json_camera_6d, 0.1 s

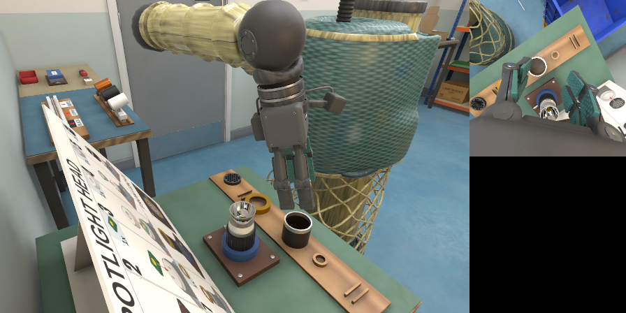R 103 48 465, 24 87 42, -26 48 -84, 64. Camera 420, 3 -86 -51
{"arm": {"position": [0.103, 0.048, 0.465], "rotation": [0.935, -0.092, -0.341, -0.259, 0.479, -0.839], "gripper": 0.064}}

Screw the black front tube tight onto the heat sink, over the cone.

{"arm": {"position": [0.098, 0.046, 0.466], "rotation": [0.933, -0.089, -0.348, -0.267, 0.478, -0.837], "gripper": 0.064}}
